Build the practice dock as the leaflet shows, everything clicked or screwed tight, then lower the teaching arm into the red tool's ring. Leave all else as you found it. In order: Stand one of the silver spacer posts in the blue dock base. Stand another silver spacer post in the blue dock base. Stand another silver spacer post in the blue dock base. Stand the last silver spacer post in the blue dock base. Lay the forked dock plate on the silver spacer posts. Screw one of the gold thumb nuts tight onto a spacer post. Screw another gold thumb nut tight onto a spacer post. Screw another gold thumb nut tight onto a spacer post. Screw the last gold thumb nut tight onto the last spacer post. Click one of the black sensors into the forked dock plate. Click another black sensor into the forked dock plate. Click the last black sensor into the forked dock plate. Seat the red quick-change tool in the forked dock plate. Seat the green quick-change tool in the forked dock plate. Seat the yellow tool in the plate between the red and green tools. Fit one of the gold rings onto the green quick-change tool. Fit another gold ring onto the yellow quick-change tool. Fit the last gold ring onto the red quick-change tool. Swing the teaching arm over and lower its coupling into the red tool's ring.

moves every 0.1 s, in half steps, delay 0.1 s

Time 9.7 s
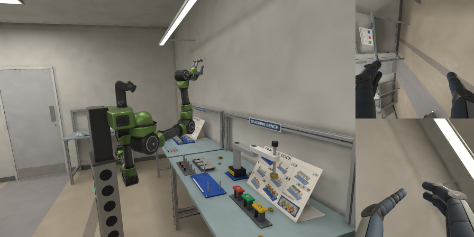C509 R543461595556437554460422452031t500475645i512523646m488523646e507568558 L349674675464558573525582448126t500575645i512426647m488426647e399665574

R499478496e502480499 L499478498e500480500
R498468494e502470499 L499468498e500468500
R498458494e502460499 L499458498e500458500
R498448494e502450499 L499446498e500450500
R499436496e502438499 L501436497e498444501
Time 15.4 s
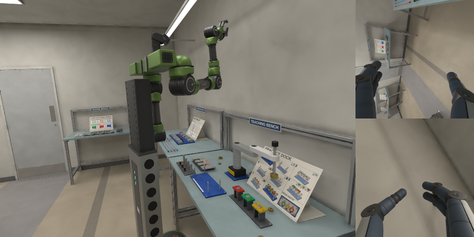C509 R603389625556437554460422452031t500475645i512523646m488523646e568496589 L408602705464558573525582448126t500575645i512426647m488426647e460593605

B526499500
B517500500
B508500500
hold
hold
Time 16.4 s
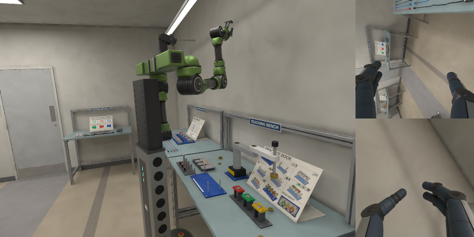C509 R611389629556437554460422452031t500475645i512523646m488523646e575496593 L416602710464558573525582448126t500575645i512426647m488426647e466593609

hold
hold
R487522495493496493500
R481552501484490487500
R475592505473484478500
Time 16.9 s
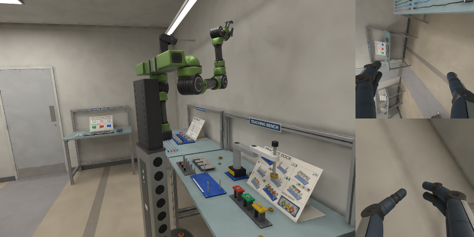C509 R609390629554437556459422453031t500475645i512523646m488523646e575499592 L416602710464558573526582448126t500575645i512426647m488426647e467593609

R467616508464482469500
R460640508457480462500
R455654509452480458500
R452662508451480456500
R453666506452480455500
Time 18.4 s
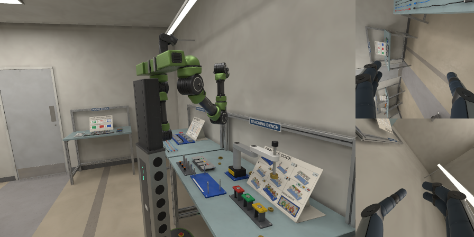C509 R583484635491497600415448491031t500475645i512523646m488523646e564564569 L416602710464558573525582448126t500575645i512426647m488426647e467593609

R444664492457478476500
R443664491458478478500
R440662490458478481500
R437662490456478482500
R434660489455476484500
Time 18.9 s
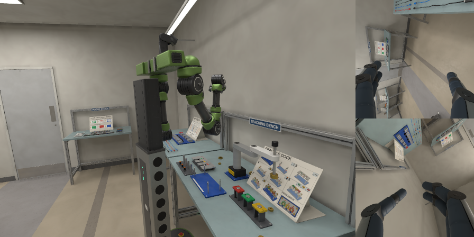C509 R572518634478528594409460491031t500475645i512523646m488523646e548578559 L416602710464558573525582448126t500575645i512426647m488426647e467593609

R432660489454476486500
R428658487455478487500
R427658485454480490500
R424656482453480491500
R422656478451480492500
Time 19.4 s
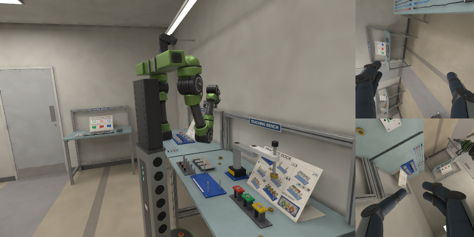C509 R558551632469557576407465489031t500475645i512523646m488523646e533587549 L416602710464558573525582448126t500575645i512426647m488426647e467593609

R421654477451482492500
R419654473451484492500
R419652471452486490500
R419652466450486488500
R419652463451488485500
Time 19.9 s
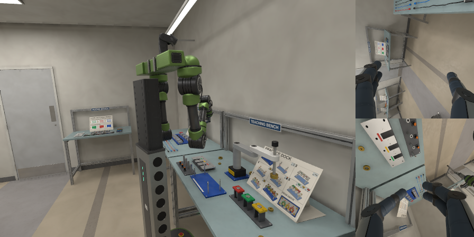C509 R542583627465580549407466490031t500475645i512523646m488523646e521592538 L416602710464558573525582448126t500575645i512426647m488426647e467593609

R421654462450490483500
R422654461452492480500
R427652460456494474500
R434646460461496471500
R444640464467496469500
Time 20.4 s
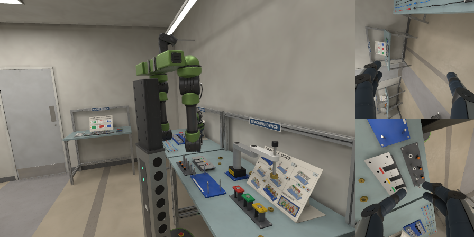C509 R527614619475595517403476494031t500475645i512523646m488523646e515593530 L416602710464558573525582448126t500575645i512426647m488426647e467593609

R454630468475496471500
R464620476482496474500
R473606482488496479500
R481594486491498484500
R487580492
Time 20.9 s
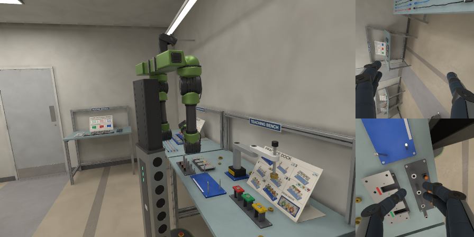C509 R519639614493600501400493494031t500475645i512523646m488523646e514593527 L416602710464558573525582448126t500575645i512426647m488426647e467593609

R493564493498500494500
R497542495
hold
hold
hold
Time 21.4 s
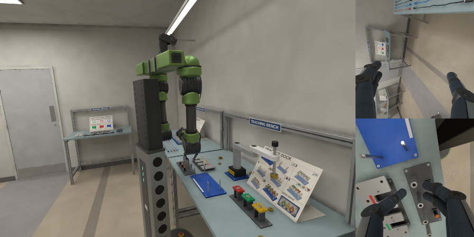C509 R518650613497600499400497494031t500475645i512523646m488523646e514593527 L416602710464558573525582448126t500575645i512426647m488426647e467593609

hold
R499500498
hold
R502508499
R504524502501498502500
R507540503
R504548502
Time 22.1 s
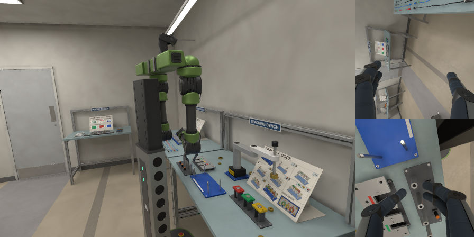C509 R518652614496600500400496494031t500475645i512523646m488523646e514593527 L416602710464558573525582448126t500575645i512426647m488426647e467593609

R503552501
R501550497
R501542497502500499500
hold
R499512498
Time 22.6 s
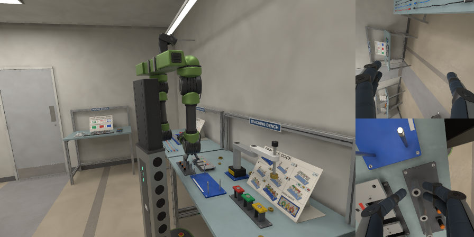C509 R519662614496600500400496493031t500475645i512523646m488523646e514593528 L416602710464558573525582448126t500575645i512426647m488426647e467593609

hold
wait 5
R500498500
hold
hold
R502500499
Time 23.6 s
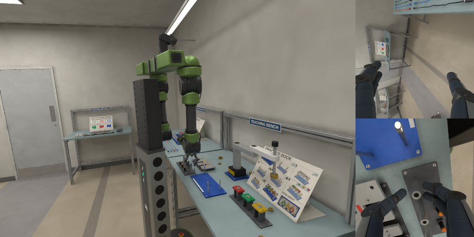C509 R518662614496600500400497493031t500475645i512523646m488523646e513593528 L416602710464558573525582448126t500575645i512426647m488426647e467593609

hold
hold
R499498496t500503500i500497500m500497500
R498498494t500504500i500496500m500496500
R498498494500502500500t500504500i500496500m500496500
Rt500504500i500496500m500496500
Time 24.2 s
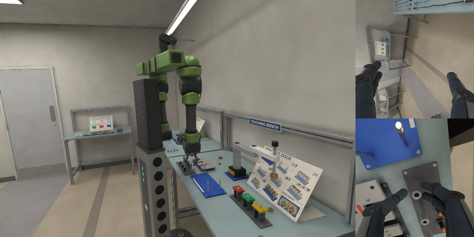C509 R519662614496600500400497493025t500478645i512520646m488520646e514593528 L416602710464558573525582448126t500575645i512426647m488426647e467593609

Rt500504500i500496500m500496500
Rt500504500i500496500m500496500
Rt500504500i500496500m500496500
Rt500504500i500496500m500496500
Rt500504500i500496500m500496500
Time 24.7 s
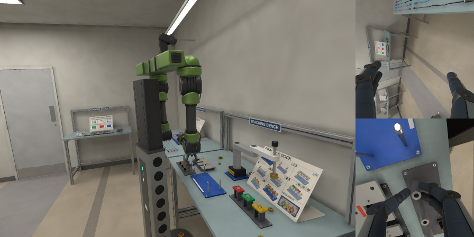C509 R519662614496600500400496494014t500484645i512515646m488515646e514593528 L416602710464558573525582448126t500575645i512426647m488426647e467593609

Rt500504500i500496500m500496500
Rt500504500i500496500m500496500
R501496497t500499500i500496500m500501500
R501484497t500501500i500499500m500499500
R501472497t500506497i500497498m500495498
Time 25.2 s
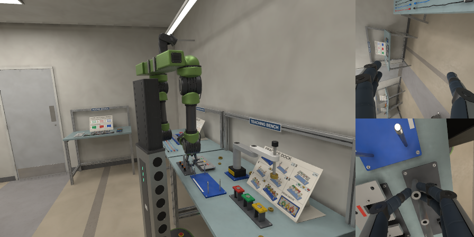C509 R519662614496600500400496494010t500485646i512511647m488514647e514593528 L416602710464558573525582448126t500575645i512426647m488426647e467593609

R501460497t500512495i500494497m500491497
R501456497
R501466497t500509497
Rt500508497m500492497
hold
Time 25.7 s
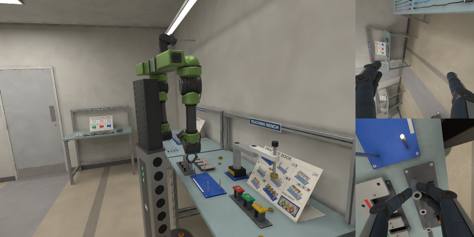C509 R519655614496600500400496494006t500488645i512511646m488512647e514593527 L416602710464558573525582448126t500575645i512426647m488426647e467593609

hold
hold
R515470483498496501500
R532440466499494503500
R557420452501496504500
R573418447501500504500i500493498m500491497
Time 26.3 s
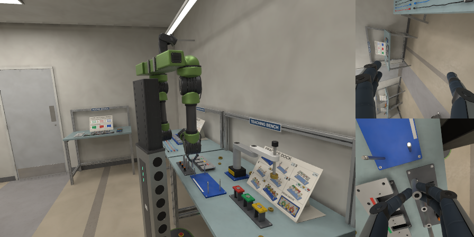C509 R523648610495600500400495492006t500488645i512511646m488512647e514593523 L416602710464558573525582448126t500575645i512426647m488426647e466593609

R586430446501504504500t500510496i500492497m500490496
R592440444499506503500t500511495i500491496m500489495
R589458442499504503500t500512495i500491496
R577474442
R555498453501498502500
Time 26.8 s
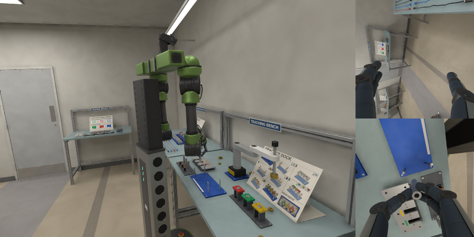C509 R540637599492600500400492494006t500488645i512510646m488512646e513593514 L416602710464558573525582448126t500575645i512426647m488426647e467593609

R533514467
R515518483
R506512491
hold
hold
